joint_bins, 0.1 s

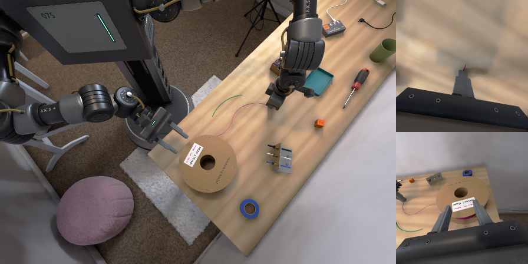R joints 83 -11 -95 99 -37 -49 -62, 434 277 124, 49 72 -49, 83 -56 1, 50. L joints 12 105 -40 109 -61 6 -19, 259 631 14, -1 -1 -100, 85 -53 0, 0. Torso joints 619. Camera 605 375 717, -33 -6 -94, 2 100 -7

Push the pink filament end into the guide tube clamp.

126 125 124 120 136 131 122 117 120 119 156 124 108 129 133 1 128
